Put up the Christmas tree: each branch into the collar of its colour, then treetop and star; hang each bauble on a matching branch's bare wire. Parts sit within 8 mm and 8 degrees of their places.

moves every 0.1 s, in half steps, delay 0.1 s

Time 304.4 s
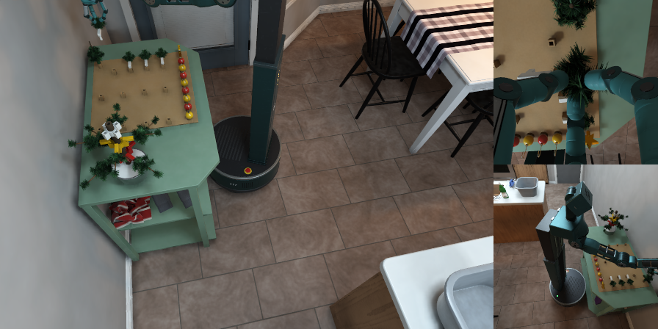C558 R330737591489599498538506592019t500483652i516509650m485508652e401706594

R483500438508448518500i492492495m510489493
R483500430510440522500t500512494i491492495m511489493
R483500426508438526500i491492495m511488493
R483502426506438526500i491492495m511488493
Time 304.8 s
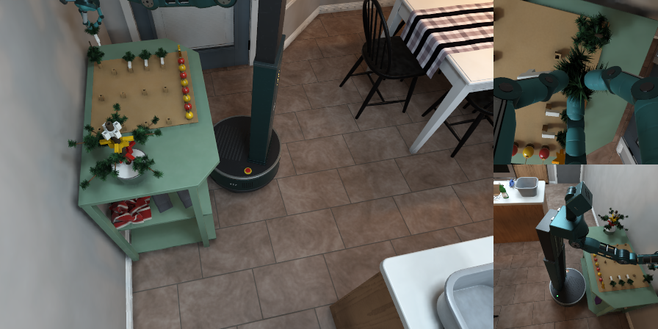C558 R326737579477597498502502600019t500483652i516509650m485508652e400706588

R483502426506438528500i491492495m511488493
R483500426506440530500i491492495m511488493
R483502426505440532500i491492495m511488493
R487502426505440532500i491492495m511488493
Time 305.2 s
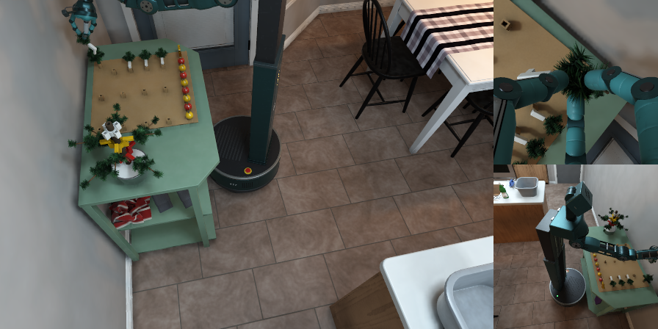C558 R321737562459591488457493590019t500483652i516509650m485509652e399706580

R489500424505442534500i491492495m511488493
R491500426505442534500i491492495m511488493
R495498426505442536500i491492495m511488493
R499496426505442536500i491492495m511488493
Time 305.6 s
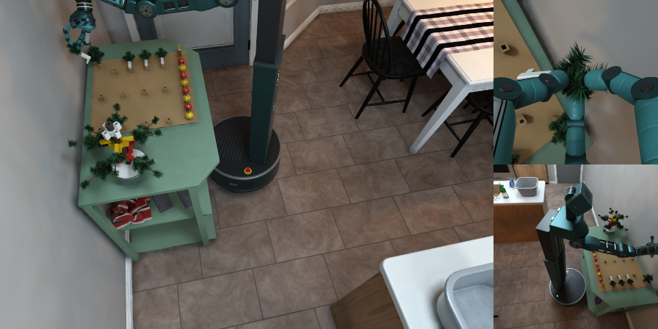C558 R318738545447579470427475563019t500483652i516509650m485509652e399707574

R503496430507442536500i491492495m511488493
R507492430507442536500i491492495m511488493
R513490430509442536500i491492495m511488493
R517488430509442536500i491492495m511488493
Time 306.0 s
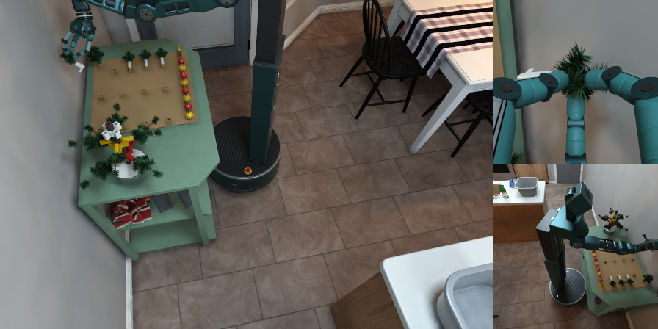C558 R319736529445566449417451526018t500483652i516509650m485509652e399707568

R521486432511442534500i491492495m511488493
R527486434513444534500i491492495m511488493
R531486435513444534500i491492495m511488493
R535486437515442534500i492492495m511488493
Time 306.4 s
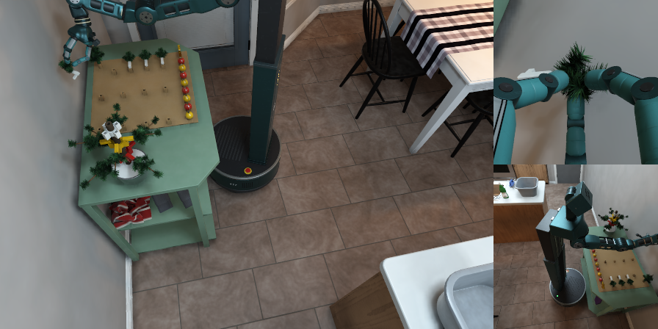C558 R324733513455558432430430487018t500483652i516509650m485509652e400706560

R537484439517442532500i492492495m511488493
R539484441517442532500t500513494i492492495m511488493
R541484441517442532500i492492495m511488493
R545484443518442530500i492492495m511488493
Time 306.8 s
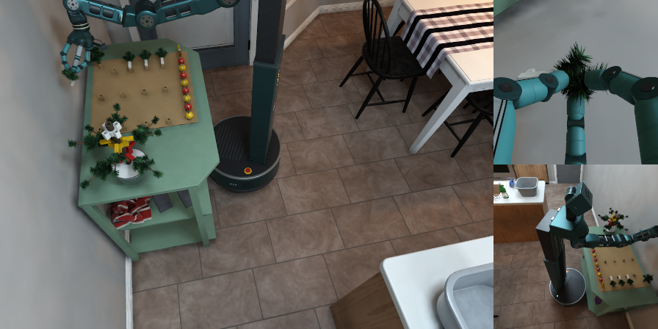C558 R332730500473557422463420454018t500483652i516509650m485508652e401705552

R549484445518442528500i492492495m511488492
R551484445518442528500i492492495m511488492
R553482447520442528500i492492495m511488493
R555480447520440528500i492492495m511488493
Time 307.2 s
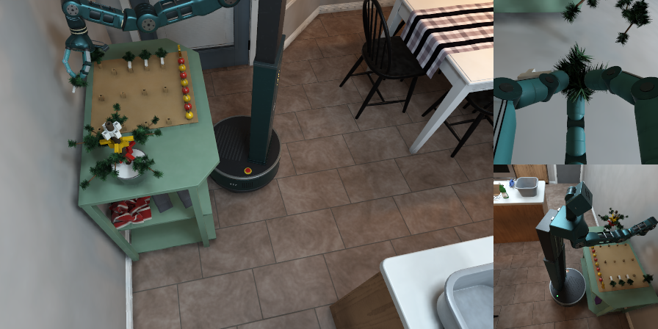C558 R343727488494564424505424435018t500483652i516509650m485508652e404702542

R555480447520440528500i492492495m511488493
R557480447520442528500i492492495m511488492
R561480447520442528500i492492495m511488492
R563480449520442528500i492492495m511488492
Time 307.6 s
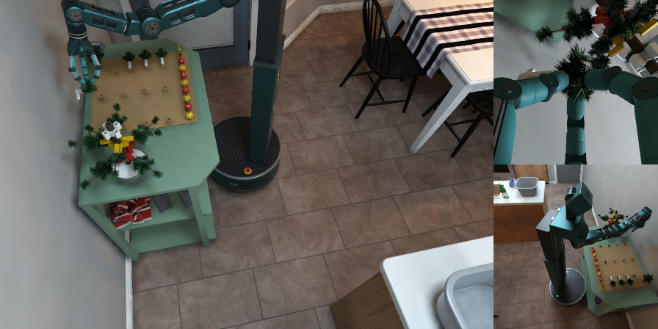C558 R356723476511576437550440437018t500483652i516509650m485508652e409699531

R563480449520442526500i492492495m510488493
R563480449522442526500i492492495m510488493
R563480451522442528500i492492495m510488493
R563482451524444530500i492492495m510488492
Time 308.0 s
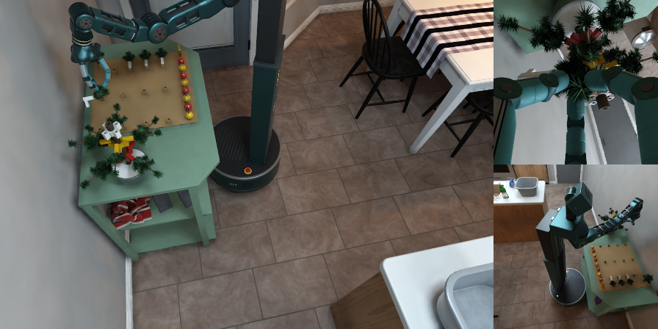C558 R370719466518588457583463459018t500483652i516509650m485508652e417696519

R565482451526444530500i492492495m510488492
R565482453526444530500i492492495m510488492
R563482455526446530500i492492495m510488493
R561484457527450532500t500513493i492492495m510488493
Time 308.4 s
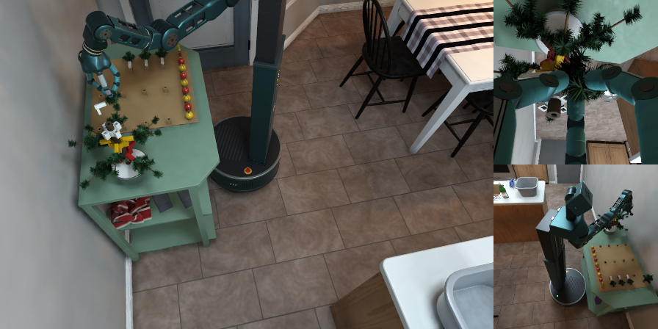C558 R384716456510598482599489495018t500483652i516509650m485508651e429695507

R559486459527454532500i492492495m510488493
R547494467522464526500i492492495m510488493
R532498479516476518500i492492495m510488493
R516500490508488510500i492492495m510488493
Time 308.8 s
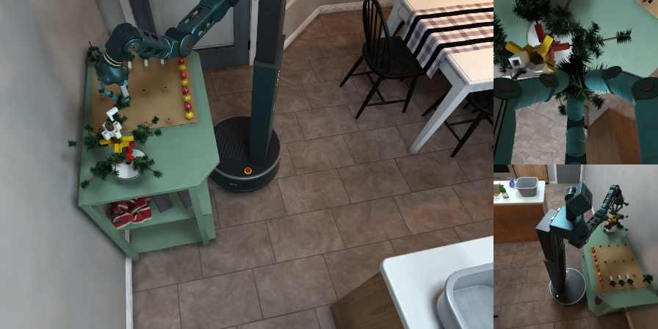C558 R395713447491600502596508528018t500484651i516509650m485509651e443696498

Ri492492495m510487493
Ri492492495m510487493
Ri492492495m510487493
R502500500500500500500i492492495m510487493
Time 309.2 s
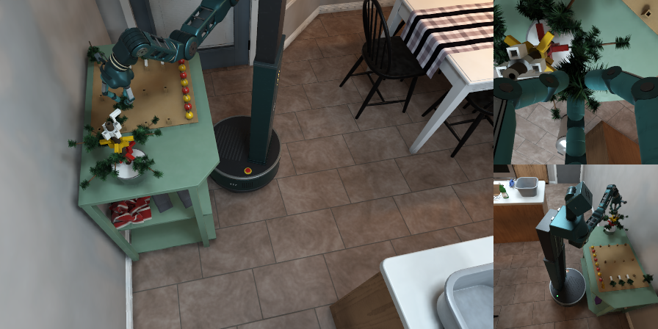C558 R397713446486599505593512534018t500484651i516509650m485509651e445697497

R502504500502500500500i492492495m510487493
R500510500i492492495m510487493
R500512502502500500500i492492495m510487493
R500514502i492492495m510487493
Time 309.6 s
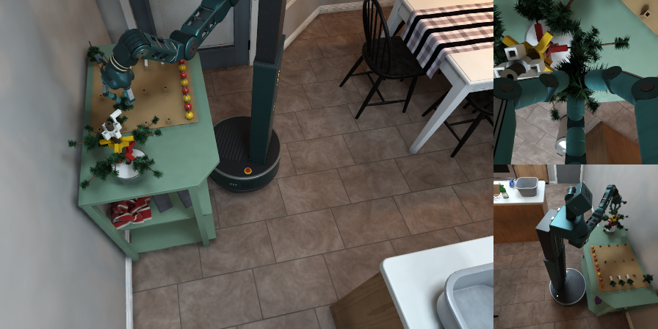C558 R397714446486599506594511534018t500484651i516509650m485509651e446697497

R500518502i492492495m510487493
R502520502498500500500i492492495m510487493
R502522502496500502500i492492495m510487493
R500522502i492492495m510487493
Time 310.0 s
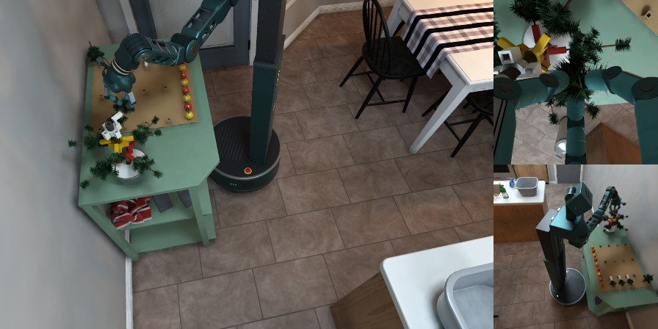C558 R398718446486599506593511534018t500484651i516509650m485509651e446701497

R500516502i492492495m510487493
R500506502i492492495m510487493
Ri492492495m510487493
R502500500i492492495m510487493
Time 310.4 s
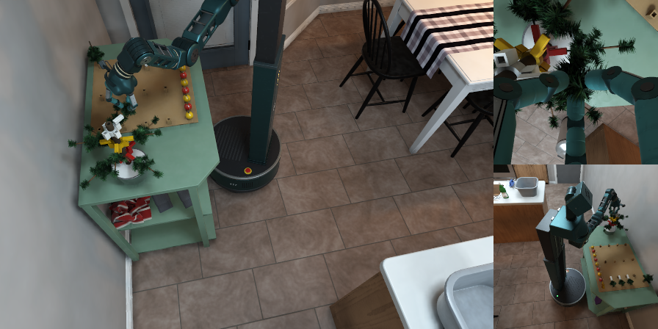C558 R397721447485599505593513534018t500484651i516509650m485509651e446705498

Rt500511494i493493495m510490494
Rt500505498i497497498m504495498
Rt500499500i500500501m499500500
Ri501500500
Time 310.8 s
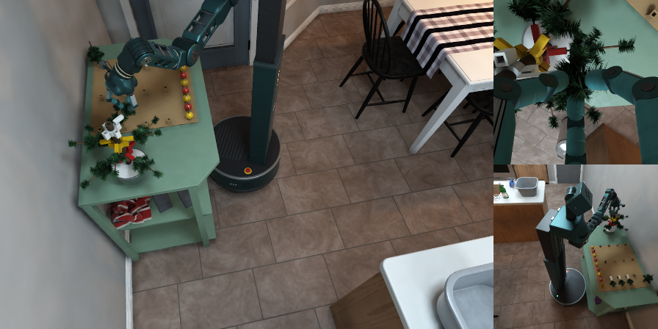C558 R398721446485599505593513534020t500482652i517510651m484509652e446705498

Rt500499500i501501500m499501500
Rt500499500m499501500
Ri501501500
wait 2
R500492500i499499500
R502482500i498499500
R504470500t500498500i499499500m499501500
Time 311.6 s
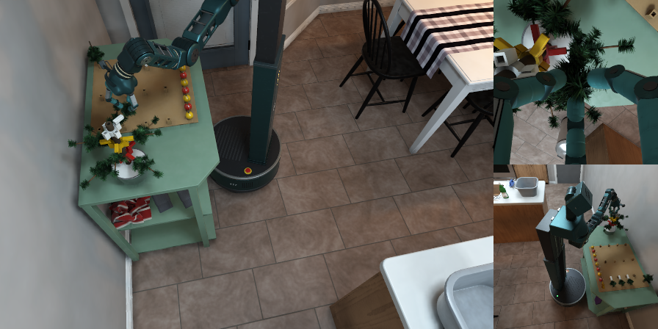C558 R398721446485599505593512534024t500481652i519511651m483510652e446704498

R506464498t500497500i501500501m498501500
R506464498i502501501m498501500
R506472500t500498500i502501501
R504482500t500499501i502501501m499501501
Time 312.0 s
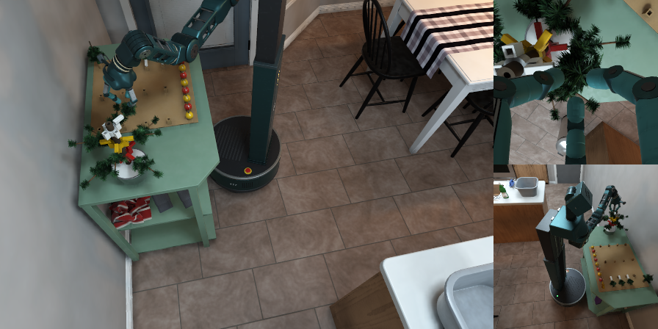C558 R399714446485599505593513534027t500478652i518511651m481511652e446699497

hold
hold
hold
R484498516494510498500t500499500m499500500
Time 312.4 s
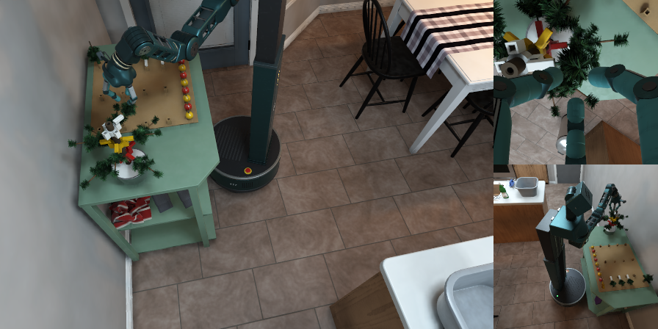C558 R399711446485599505593513534029t500477653i520511652m480512653e447697496

R467498533490524494500t500494500i506503500m495503500
R447502553490532492500t500488500i510506500m490506500
R435508567494536492500t500484500i514508500m486508500
R433520575498536492500i511507500
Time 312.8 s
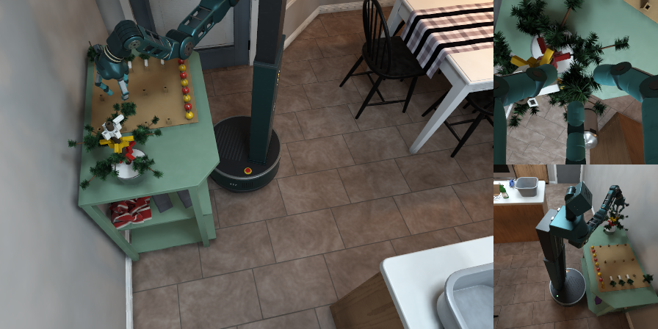C558 R391712454490599501598510515045t500468653i526515652m474515653e441698499

R437530577502534492500
R445540577504532492500m497502500
R449544579506532490500t500499500
R453548579506530490500
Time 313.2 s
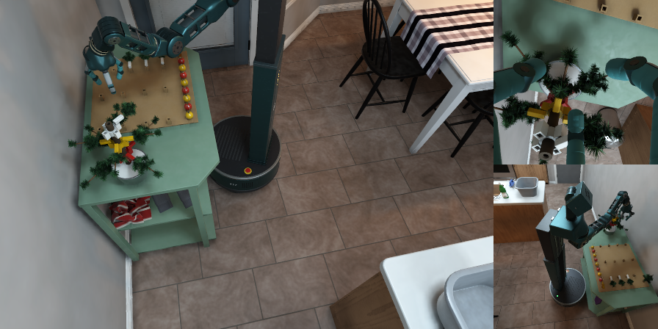C558 R378719471497600504599504490065t500459653i535520652m465520653e431702507

R455552581506530490500
R459554581506530492500
R463552583506528492500
R465552583506528492500
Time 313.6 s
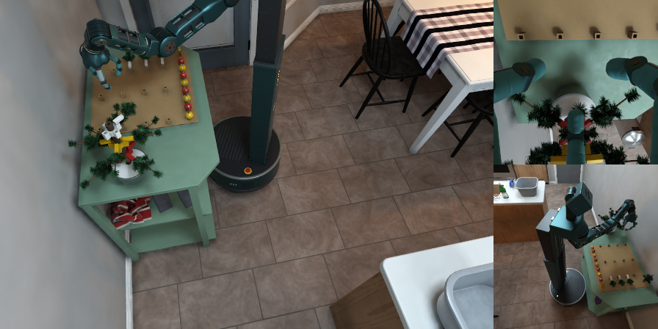C558 R369730489505600508594497467065t500459653i536521652m465520653e423708515

R465552585506530492500
R467550587504530494500
R469550587504530496500
R471548588504530498500
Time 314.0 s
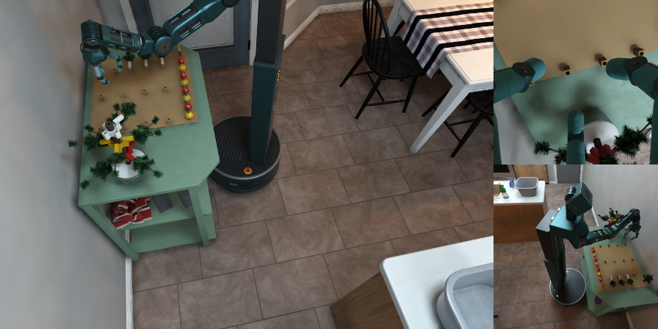C558 R362742508513599509584494447065t500459653i536521652m465520653e417715525

R473548588502532498500
R475546590502532498500
R477546592502532500500
R479546592502532502500
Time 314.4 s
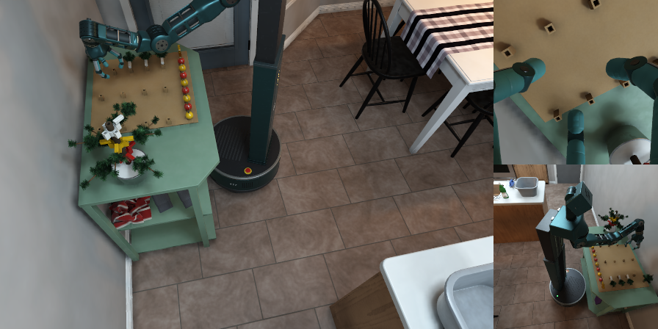C558 R356752527516598507569493428065t500459653i536521652m465520653e413721536

R481544592502530502500
R483542592502530502500
R488542594502530504500
R490542596502530506500
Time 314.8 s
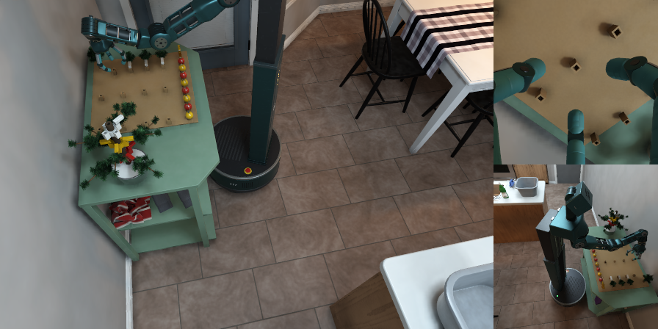C558 R352762548516599504550495413065t500459653i536521652m465520653e410727548

R490542596502530508500
R492540596502530508500
R494540596502530508500
R498540596502530510500
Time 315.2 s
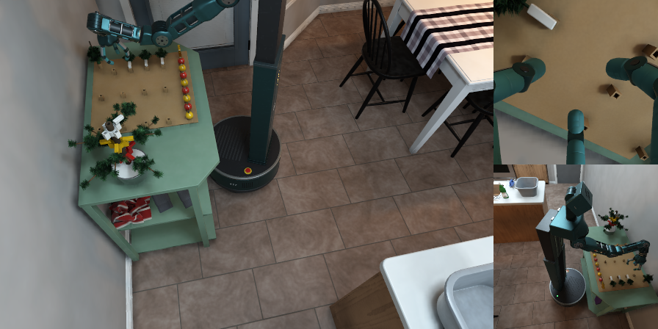C558 R350771569511599502529498404065t500459653i536521652m465520653e410733560

R500540594502528512500
R499538590502526512500
R499534582502524512500
R499526562502518510500
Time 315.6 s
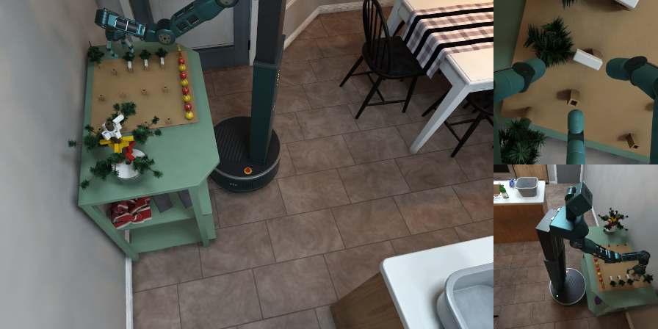C558 R349780589503600501508501400065t500459653i536521652m465520653e413738571

R501518540500512506500
R500508520500506504500
hold
R500500498
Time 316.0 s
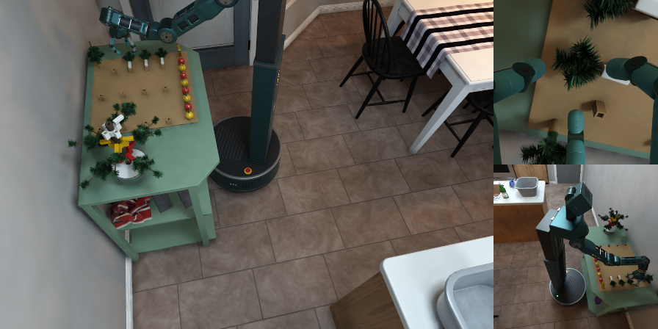C558 R349783597499600501500501400065t500459653i536521652m465520653e414740576

hold
hold
hold
R502520500500500498500
R502540500
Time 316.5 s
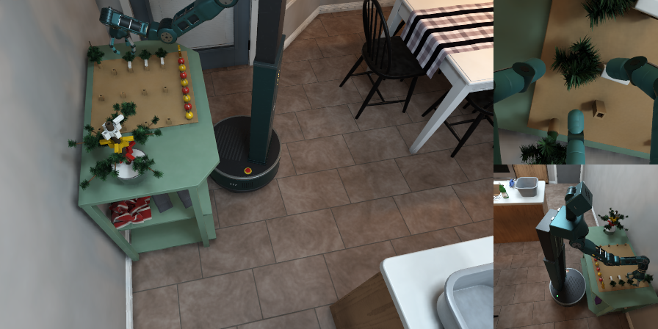C558 R349783597499600501500501400065t500459653i536521652m465520653e414740576

R500544500500500498500
R500538500
R500530500
R502522500
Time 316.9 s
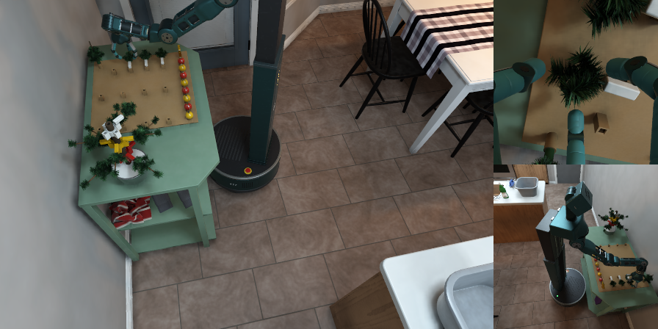C558 R349792597500600501500501400065t500459653i536521652m465520653e415741576

R500510500
hold
hold
Rt500503500i498499500m503498500
